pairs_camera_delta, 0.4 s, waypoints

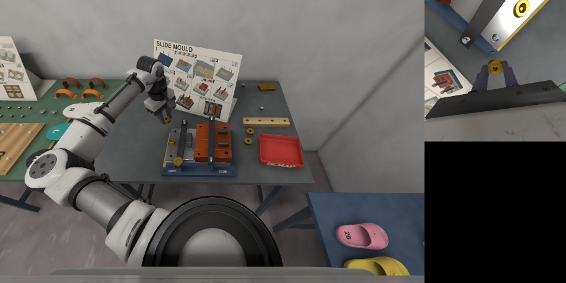R -194 -96 711, -1 58 82, -56 67 -48, 31. Base. Head 0 54. Camera 607, 0 -58 -81

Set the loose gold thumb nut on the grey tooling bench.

position x=-72 y=+20 z=+28 rotation rx=-0.5 ry=+28.7 rz=+40.9 grip=-31 | base forward=+0 left=+0 turn_left=+0.0 | head pan=-0.1 tilt=+0.0
